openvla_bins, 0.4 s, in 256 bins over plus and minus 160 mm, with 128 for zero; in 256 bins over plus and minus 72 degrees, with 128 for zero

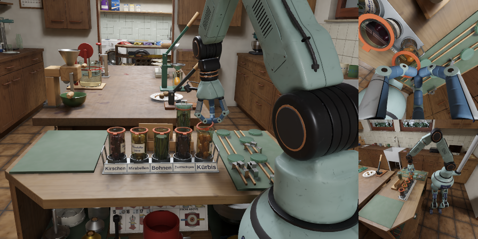R 113 10 1016, 11 94 33, 91 -23 35, 4, tips 0 -11 132, 8 5 132, -8 5 132. Base. Camera 465, 3 -95 -30

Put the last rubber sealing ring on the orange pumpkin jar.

129 134 132 127 127 129 0 128 129 127 129 128 128 128 128 128 128 128 128
